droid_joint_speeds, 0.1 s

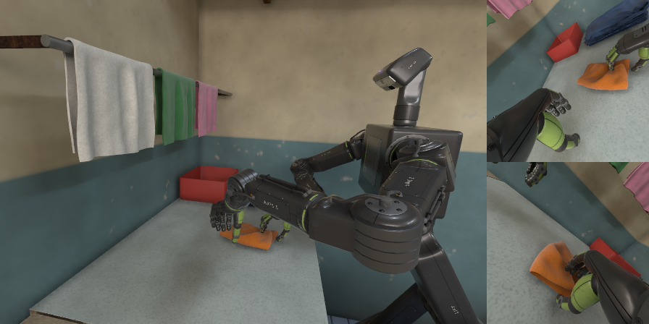R joints 62 13 -108 114 0 -105 110, 408 5 29, 37 -4 -93, 93 -9 37, 50, tips 15 17 124, 21 81 126, 4 81 125, -13 80 122, -28 81 109. L joints 67 62 -71 100 93 -50 -21, 506 227 132, 5 -7 -100, -61 79 -9, 49, tips 14 -15 125, 21 -79 125, 4 -79 125, -13 -80 121, -28 -82 109. Torso joints 465. Base. Camera 325 858 487, 23 -95 -21, -97 -24 4

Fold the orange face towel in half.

[0.00, 0.04, 0.01, 0.01, 0.05, 0.03, -0.04, 0.43, 0.000, 0.000, 0.000, 0.000, 0.000, 0.000, 0.000, 0.000, 0.000, 0.000, 0.000, 0.000, 0.000, 0.000, 0.000, 0.00, 0.00, 0.00, 0.00, 0.00, 0.00, 0.00, 0.49, 0.000, 0.000, 0.000, 0.000, 0.000, 0.000, 0.000, 0.000, 0.000, 0.000, 0.000, 0.000, 0.000, 0.000, 0.000, 0.000, 0.000, 0.000, 0.00]
